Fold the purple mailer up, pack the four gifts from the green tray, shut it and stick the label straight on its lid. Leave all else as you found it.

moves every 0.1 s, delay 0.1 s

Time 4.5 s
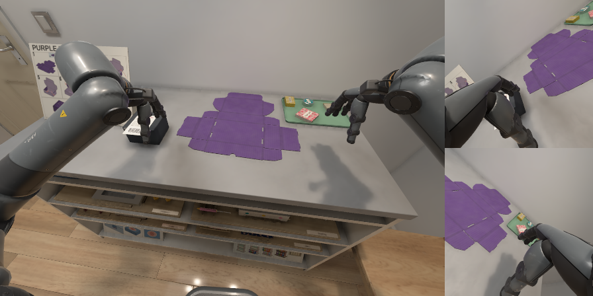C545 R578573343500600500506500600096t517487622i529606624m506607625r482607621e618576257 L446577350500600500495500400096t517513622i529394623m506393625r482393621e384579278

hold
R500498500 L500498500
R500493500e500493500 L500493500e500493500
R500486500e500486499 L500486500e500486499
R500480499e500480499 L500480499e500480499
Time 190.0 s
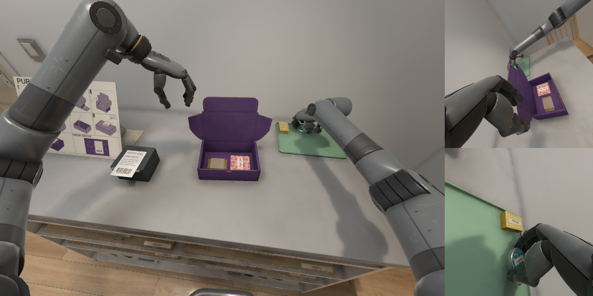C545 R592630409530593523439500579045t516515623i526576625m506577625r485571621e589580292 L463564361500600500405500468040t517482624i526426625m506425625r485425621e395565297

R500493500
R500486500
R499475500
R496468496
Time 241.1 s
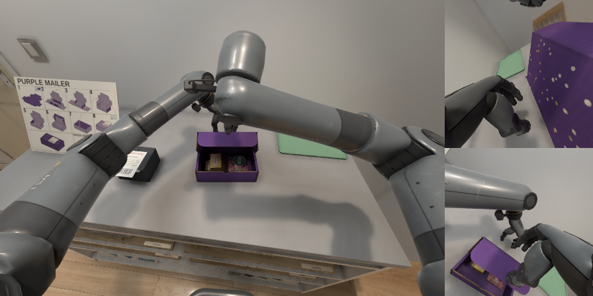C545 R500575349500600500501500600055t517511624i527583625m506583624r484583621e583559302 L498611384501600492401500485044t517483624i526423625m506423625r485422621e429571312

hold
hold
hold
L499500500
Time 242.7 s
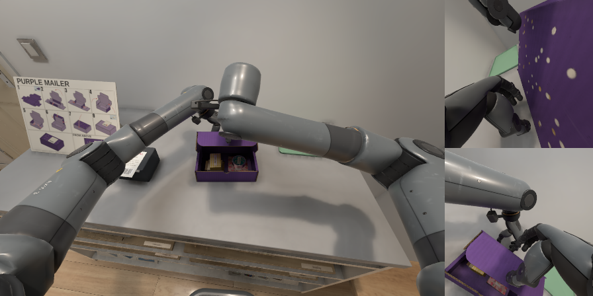C545 R501588353500600500500500600055t517511624i527583625m506583624r484583621e584565300 L497622382501600492401500485044t517483624i526423625m506423625r485422621e426575310

R500522491 L500500495
R500520493 L500500495
R500516496 L500500495
R500513499 L500500497
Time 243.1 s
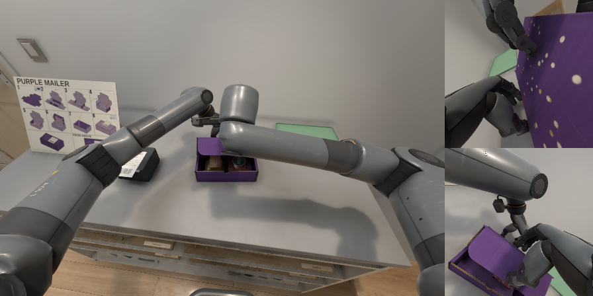C545 R501596350500600500500500600056t517510624i527583625m506583624r484583621e586570298 L497622380501600492401500485044t517483624i526423625m506423625r485422621e424576309

R500512501501499500500
R500510502502499500500 Lt500501500
R500509501503500500500
hold
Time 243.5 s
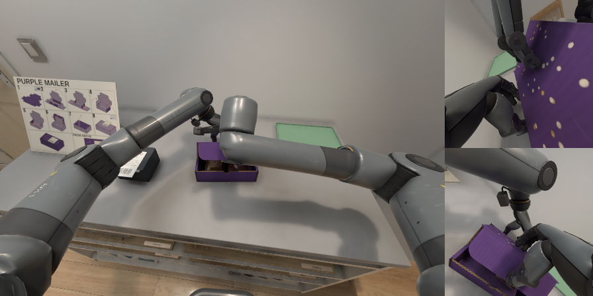C545 R501601350500600501499499600057t517509624i527583625m506583624r484583621e586572297 L497622379501600492401500485044t517483624i526423625m506423625r485422621e423577309

Rt501502500
Rt501503500 Lt500500499
hold
R500501500501500500500
R500505498505500500500e503500498
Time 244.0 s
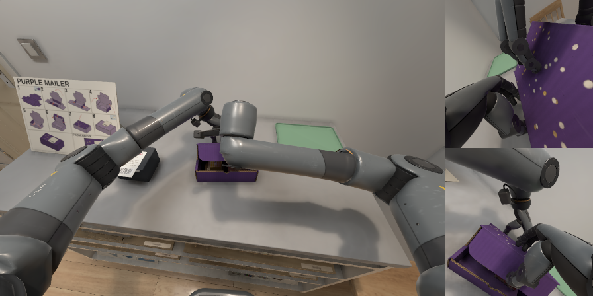C545 R501602350500600503500497600057t517509624i527583625m506583624r484583621e587572297 L497622379501600492401500485044t516483623i526423625m506423625r485422621e423577309

R500509496509500500500t500504500 Lt501501500
R499511494510500500500
R499512493510500500500 Lt501501501
R499513493510500500500t501503500i500499500
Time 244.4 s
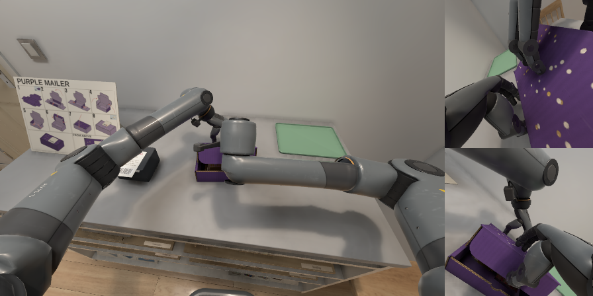C545 R500605348500599515500485599056t516510623i527583625m506583624r484583621e588574295 L497622379501600492401500485044t517484623i526423625m506423625r485422621e423577309

R499514494508500500500
R499513496502500500500
R499510498497500500500
R499508499492500500500
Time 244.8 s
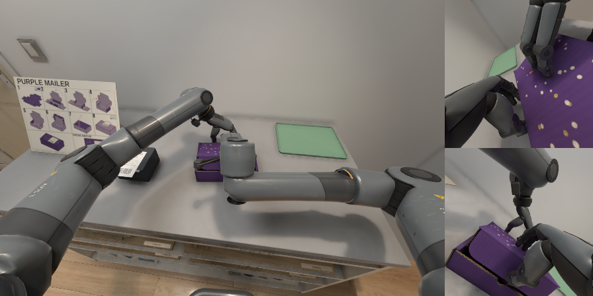C545 R500609346500597523500477597056t517510624i527583625m506584624r484583621e589577293 L497622379501600492401500485045t517484624i526423625m506423625r485422621e423577309

R498507499490500500500m500498501
R496508495491500500500t500503500 Lt501499500
R495509492493500500500i500499499 L500501501
R495510492494499500500t499500500i500497499m500495501e497501501
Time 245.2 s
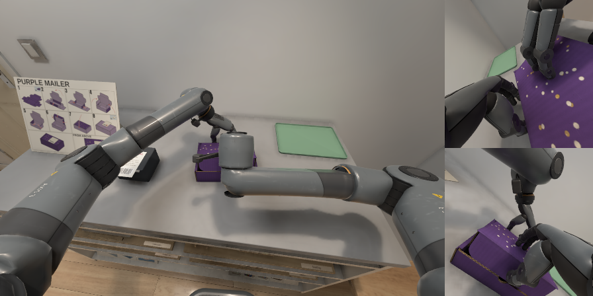C545 R499609345500599515501485599057t517512624i527585625m506587625r484583621e588577294 L497622379501600492401500485044t517484624i526423625m506423625r485422621e423577309

Rt500502500i500498500m500498500r500498500e499498501
R497510497t500505500i500496501r500497500 Lt499500500
Rt500507500i500496501m500497500
Rr500499500
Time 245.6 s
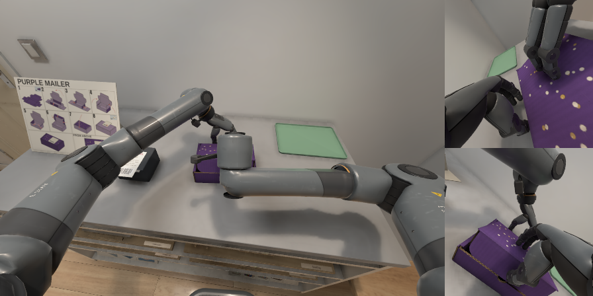C545 R499610344500599514501486599057t517513624i527586624m506589625r484582621e588577295 L497622379501600492401500485044t517484624i526423625m506423625r485422621e423577309

hold
L499501502
L499501503
hold
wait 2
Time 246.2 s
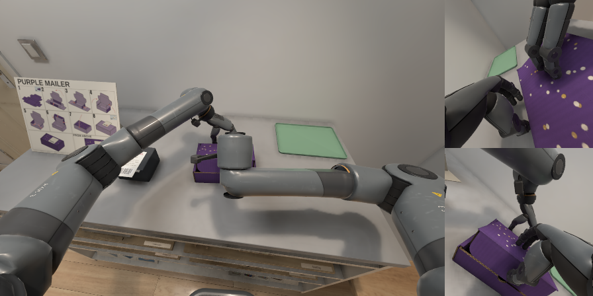C545 R499609344499599514501486599057t517514624i527586625m506589625r484582621e588577295 L497622380501600492401500485044t517484624i526423625m506423625r485422621e423577309

R499511498494499499500
R499513498490499499500
R498515497489499499500
R498519497
R499501502500500500500r500499500
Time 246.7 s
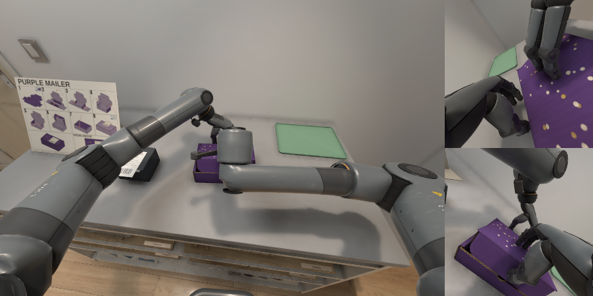C545 R499609344500600509501491600057t517515624i527587624m506590624r484583621e587576296 L497622380501600492401500485044t517484624i526423625m506423625r485422621e424577310

hold
hold
Rt500505499i500496500m500498500r500499500
Rm500497500
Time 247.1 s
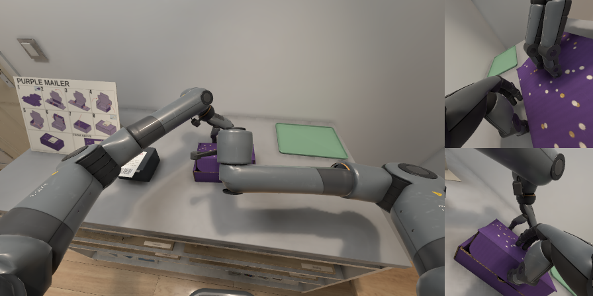C546 R499609344500599511501489599054t517515624i527585625m506587624r484582621e588576295 L497622379501600492401500485044t517484624i526423625m506423625r485422621e424576309

Ri500495500m500497500
Rr500499500
R500502500t500503500i500496500 L500500499500501500500
R500501501t500502500m500498500 L500500498500503500500
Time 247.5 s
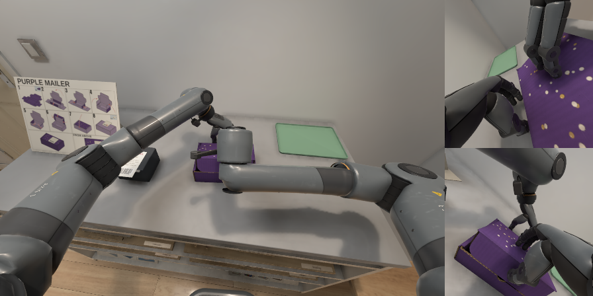C545 R499609344499599510501490599054t517515623i527585625m506587625r484581621e587576295 L497622380501600492401500485044t517484624i526423625m506423625r485422621e424577309

R500501502t500501500i500497500 L500500497500503500500
R501501503500501500500t500501500i500498500 L500499497500503500500
R501501504t500501500
R500502505501502499500t500501500i500499500 L500500500
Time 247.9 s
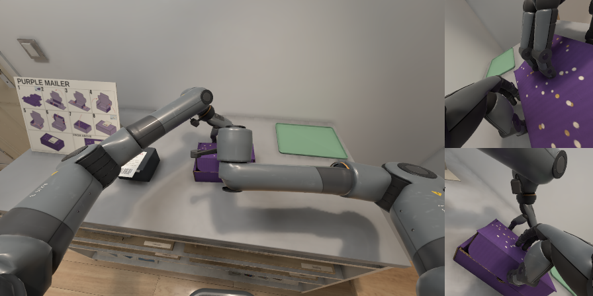C545 R499609345500599510502490599055t517513624i527584625m506586625r484580621e587576295 L497622378501600492401500490044t516484624i526423625m506423625r485422621e424577309

R500502505502502499500
R500503504502502499500 Lt501500500
R500504502504501500500t501505500
R500506500505500500500t501508500i500498500r500499500
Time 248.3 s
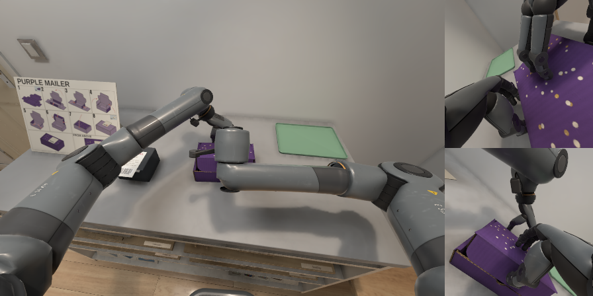C545 R499609346501599513504487599058t516509623i527583625m506585625r484580621e586576296 L497622379501600492401500490044t516484624i526423625m506423625r485422621e424576309

R501507499506500500500t501511500i500497500m500499500
R501508498506501499500
R501510497506501499500r500499500
R501511497506500499500i500496500m500497500
